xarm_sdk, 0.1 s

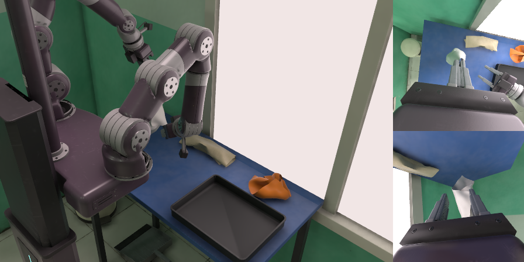R 387 -9 175, 29 72 -62, -93 38 0, 49. L 418 144 357, 38 0 -93, 1 -100 0, 2. Base. Camera -444 -913 1041, 60 56 -58, 69 -72 1
right.set_servo_cartesian([386.7, -9.0, 174.9, 180.0, 51.4, -112.2])
right.set_gripper_position(446)
left.set_servo_cartesian([418.1, 144.2, 356.5, 179.9, -22.2, 0.7])
left.set_gripper_position(18)
base.move(0.0, 0.0, 0.0)

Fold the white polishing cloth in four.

left.set_servo_cartesian([418.0, 144.2, 356.6, 179.9, -22.2, 0.7])
left.set_gripper_position(43)
base.move(0.0, 0.1, 0.0)
